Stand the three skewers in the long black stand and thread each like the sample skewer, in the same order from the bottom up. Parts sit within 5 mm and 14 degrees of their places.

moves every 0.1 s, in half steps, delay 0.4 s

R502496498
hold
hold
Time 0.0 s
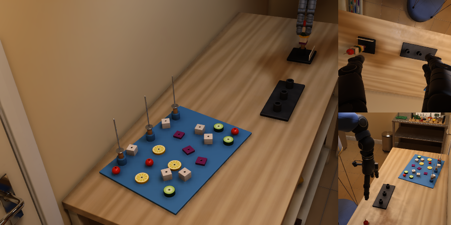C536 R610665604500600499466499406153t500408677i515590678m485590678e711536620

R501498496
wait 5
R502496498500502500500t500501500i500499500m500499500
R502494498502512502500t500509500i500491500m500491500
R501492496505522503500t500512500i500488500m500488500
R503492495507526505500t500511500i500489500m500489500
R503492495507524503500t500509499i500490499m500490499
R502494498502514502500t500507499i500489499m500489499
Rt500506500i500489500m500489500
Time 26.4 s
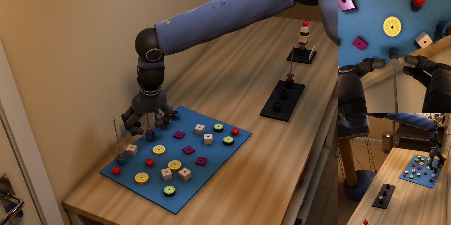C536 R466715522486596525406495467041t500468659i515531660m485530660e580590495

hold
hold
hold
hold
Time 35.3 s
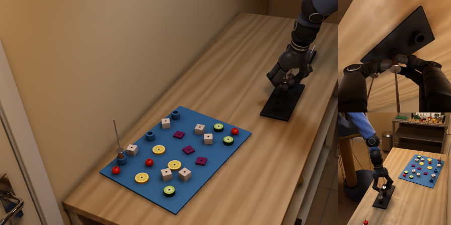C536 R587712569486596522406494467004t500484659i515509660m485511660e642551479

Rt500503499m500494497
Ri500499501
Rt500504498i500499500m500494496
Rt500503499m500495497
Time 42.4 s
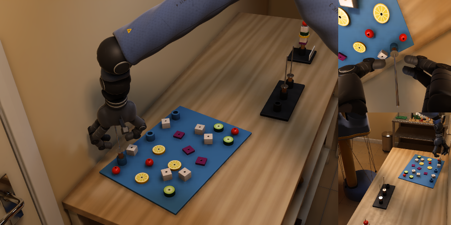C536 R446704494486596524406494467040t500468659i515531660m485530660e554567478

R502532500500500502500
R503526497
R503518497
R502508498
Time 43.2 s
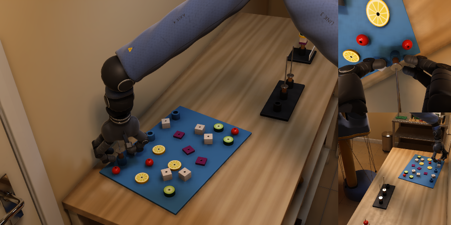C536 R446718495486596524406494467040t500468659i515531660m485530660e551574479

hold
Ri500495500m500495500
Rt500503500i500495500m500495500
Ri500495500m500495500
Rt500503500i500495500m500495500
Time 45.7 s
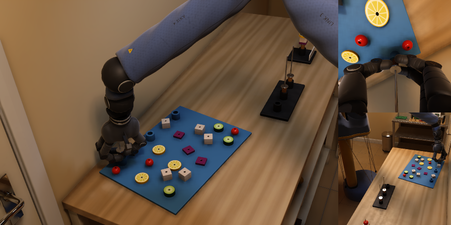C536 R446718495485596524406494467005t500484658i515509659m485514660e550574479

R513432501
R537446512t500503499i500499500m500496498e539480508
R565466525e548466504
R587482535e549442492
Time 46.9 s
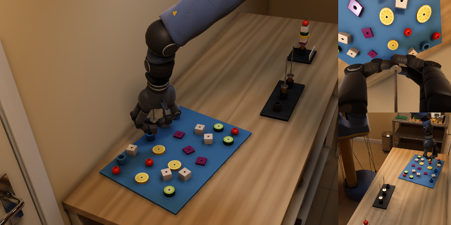C536 R474700506485596524406494467003t500485658i515508659m485513660e576552478

R603492541e560480493
R605494541e558482492
R605494541e556484492
R605494541498500498500e553484491
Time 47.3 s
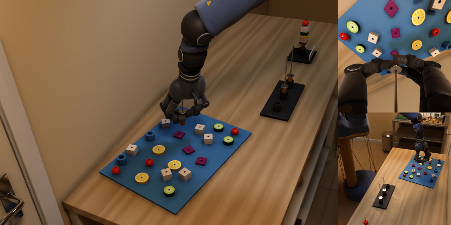C536 R498700516485596522406493467003t500485658i515508659m485513660e593546478

R605494541e551486491
R605494541e549488490
R605492541i500500501m500495497e547490490
R605492541e545494490
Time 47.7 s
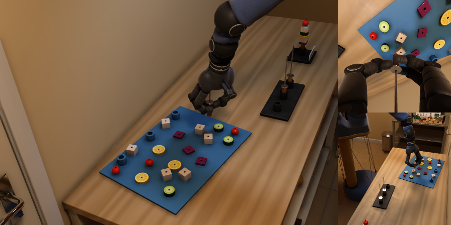C536 R520699525485596522406493467003t500485658i515508659m485513660e607541475

R603492541e543496493
R605494541500500498500e540498494
R605494541e538500494
R604496539e536502496
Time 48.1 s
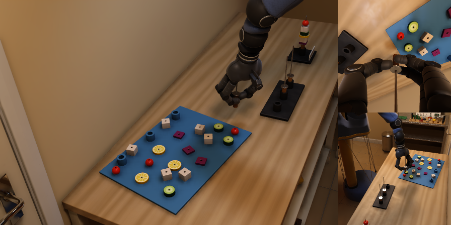C536 R539699533486597521406493467003t500485658i515508659m485513660e619536472

R601494540e536506496
R577504535e535522511
R545524527e524540526
R516532517e503540532
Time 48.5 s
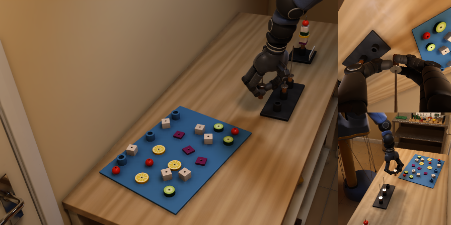C536 R562698542486597521406494467003t500485658i515508660m485513660e629534469

R504530507500500498500e489532527
R498514500e490520519
Re493514514
hold
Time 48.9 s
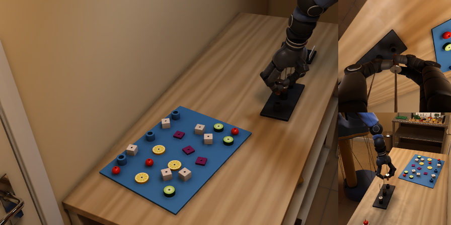C536 R578700550486597521406493467003t500485658i515508660m485513660e638536469

hold
hold
hold
R500498498
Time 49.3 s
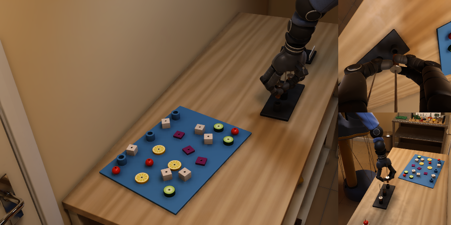C536 R578704551487597521406494467003t500485658i515508660m485513660e637539471

R498498498
hold
R498498498500500502500
hold
R502496498
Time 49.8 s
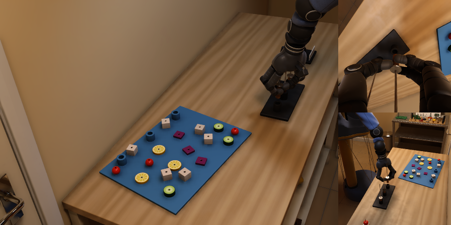C536 R578704551487597521406494467003t500485658i515508660m485513660e637539471

R502498498
R501508496505500495500
R501518496509500492500
R499520496507500494500
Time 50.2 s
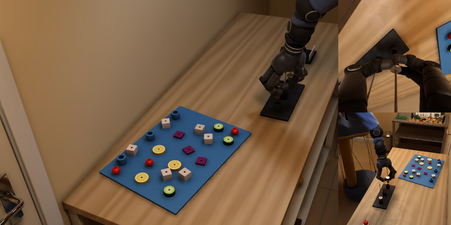C536 R577704551486597521406493467003t500485658i515508660m485513660e638539472

R500516498505500497500
R502514498
R502512498
R500514498
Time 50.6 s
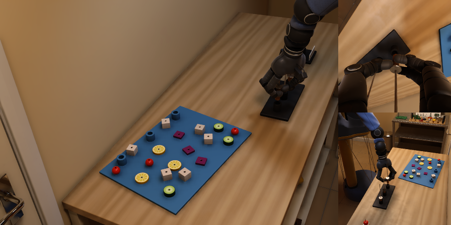C536 R578707551489597523406497466003t500485658i515508660m485513660e635540472

R500518498
R500522498
R500522498
R500518498
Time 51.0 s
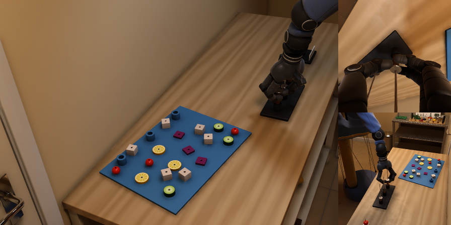C536 R578710551490596526406499467003t500485658i515508660m485513660e634542474

R500512498
hold
Rt500503499m500495497
Rt500504499m500494497
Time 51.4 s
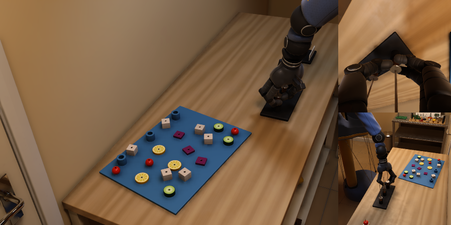C536 R578715551490596526406499466003t500485658i515507660m485513660e633545477

hold
Rt500503499i500501501m500496498
Rt500501500i500500501m500499500
Rt500499500i500501500m500501500
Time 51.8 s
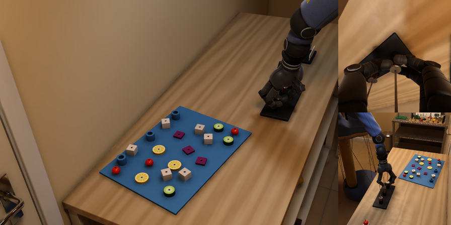C536 R578717551490596526406499467003t500485658i515507658m485513660e633546477

Rt500497500i500502500m500503500
Rt500496500i500504500m500504499
Rt500493501i500509501m500505499
Rt500483502i500522503m500513500
Rt500478503i500523503m500514500
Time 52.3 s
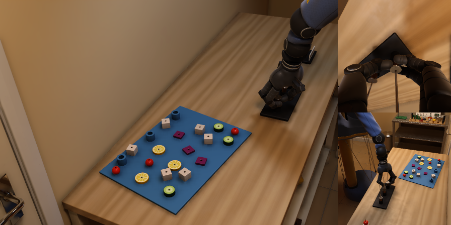C536 R578717551490596525406499467003t500485658i515507657m485513660e633546477

Rt500484503i500526503
R502498498t500497501i500515502
Rt500503500i500502501
Rt500505499i500495500
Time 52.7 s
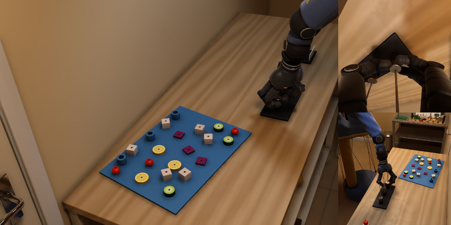C536 R578717551490596526406499466017t500478657i515514657m485520660e633546477

hold
Ri500497500
hold
hold
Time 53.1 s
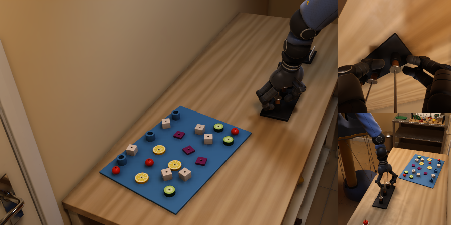C536 R578717551490596526406499466046t500465659i515536660m485530660e633546477

hold
R502496498
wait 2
R507484484t500501500i500499500m500499500
R511468467
R514450452t500499500i500500501m500500501
R509444447500498500500t500502499i500498500m500498500e509460467
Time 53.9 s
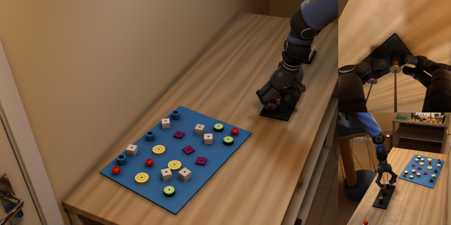C536 R578717551490596526406499466040t500468659i515531660m485531660e633546477

R475452452498490498500t500501500i500499500m500499500
R434468461493482495500t500501500
R404484473491476494500
R393492480490474492500
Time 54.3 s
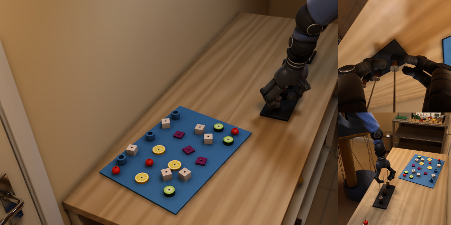C536 R580710544490596526406499466040t500468659i515530660m485530660e636540473

R390492483491474494500
R391490480491474494500e425522524
R394490482492472493500
R393492480492472493500
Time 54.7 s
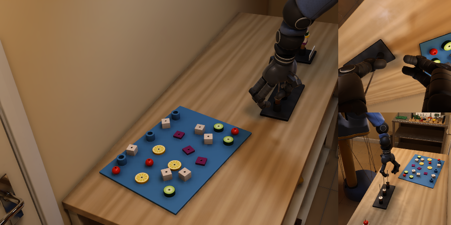C536 R566704537490597520411501454037t500470658i515529660m485529660e631535470

R392490482491474496500
R392492482491474496500
R392492484492474493500e412532517
R394492482492474493500e404532512
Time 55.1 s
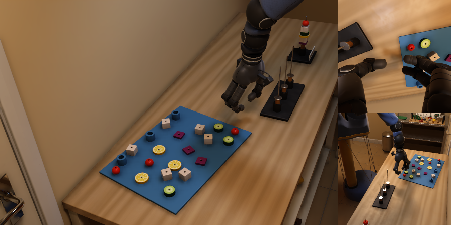C536 R543703533492599513422502437037t500470658i515529660m485529660e616538473

R394490482492474493500e406534510
R396494481491474496500e420548517
R408504483493480497500e438562525
R427520483496488499500
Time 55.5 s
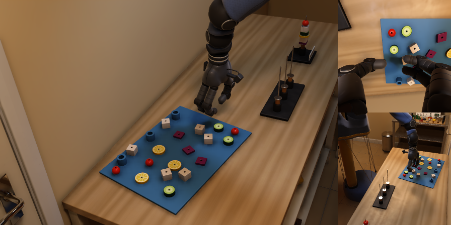C536 R520702530496600505436501423037t500470658i515529660m485529660e599543477

R448530485498494500500
R466534487
R482530492
R495522495
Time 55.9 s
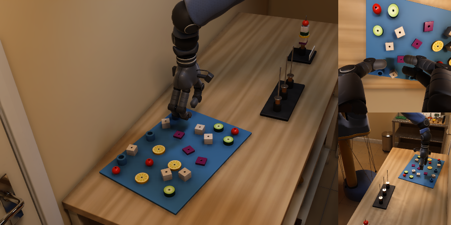C536 R499703526499600499449499414038t500470658i515529660m485529660e583550479

R501510496
hold
hold
hold
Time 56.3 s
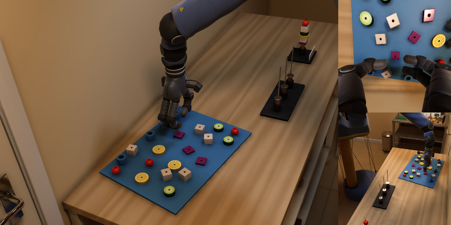C536 R492711524500600498451498413037t500470658i515529660m485529660e576558481

R502498500
hold
R502504498
R499518496502498500500
R497534497
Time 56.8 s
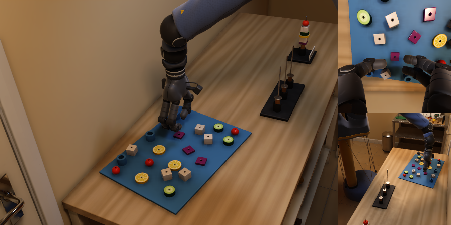C536 R492712524499600498451498413037t500470658i515529660m485529660e576559482

R497542497
R498542498
R502534498
R503528497
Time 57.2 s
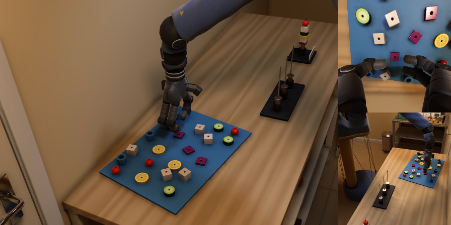C536 R491713524499600498451498413038t500470658i515529660m485529660e575560482

R502518498
R502510498
hold
Rt500499501
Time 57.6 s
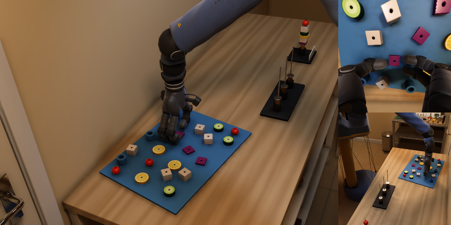C536 R491723524500600499452499412037t500470658i515529660m485529660e572567485

Ri500501501m500501501
hold
Rt500504501i500496501m500496501
R503500497
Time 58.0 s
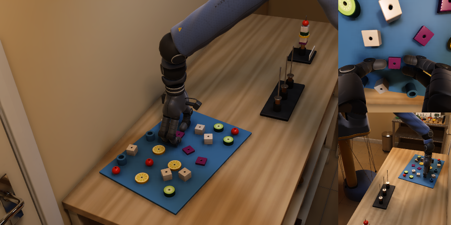C536 R491726524499600499452499412037t500470658i515529659m485529659e572569486

R503498497t500504500i500495500m500495500
Rt500503500i500495500m500495500
Ri500495500m500495500
Rt500498500i500495500m500495500
Rt500499500i500500499m500500499
Rt500501499i500500499m500500499
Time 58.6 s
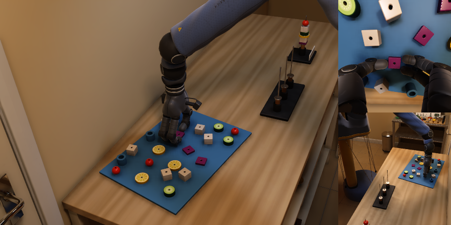C536 R490726524499600499452499412030t500473658i515525660m485525660e572569485

hold
Rt500504500i500498500m500498500
Rt500503500
hold
hold
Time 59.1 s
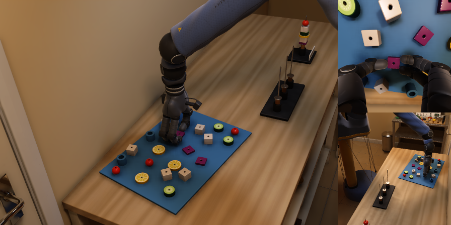C536 R491726524499600499452499412027t500473658i515523659m485523660e572569485

R502496498
R502492498
R502488498
R503482497e491496496
R503476497e493492495
R502468500
R502462500
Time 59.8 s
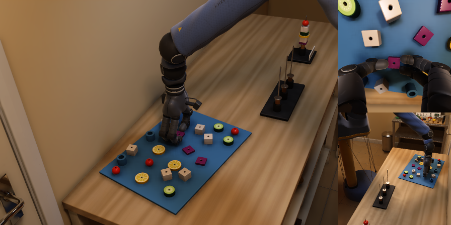C536 R491726524499600499452499412026t500474658i515522660m485522660e572569485

R502456500500498500500
R509450502500496500500
R518444506500492500500
R534448517500480500500
